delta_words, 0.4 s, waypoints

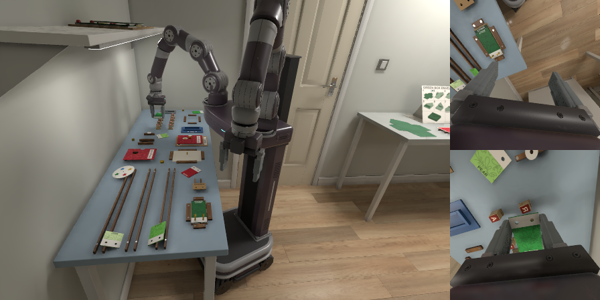R -382 500 1316, 0 100 0, -100 0 0, 51. L 63 366 550, 0 100 -1, 89 0 -46, 94. Base. Camera 586, 3 48 88, 100 -6 0

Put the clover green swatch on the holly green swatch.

R right 70 near 149 cw 24 close 8 L right 0 tipaway 0 B500500500
